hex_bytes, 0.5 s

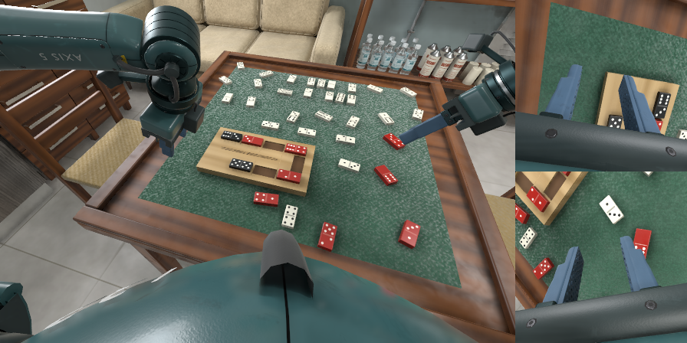R 294 291 334, -48 85 24, 75 24 62, 41. L -161 306 333, -30 93 23, 31 -14 94, 41. Base. Head 5 50. Camera 444, 0 77 64, 100 0 0

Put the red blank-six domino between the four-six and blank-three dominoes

6D39A1AB74DD6D8A49A17D4C63790077D8087DAA12800800800800800
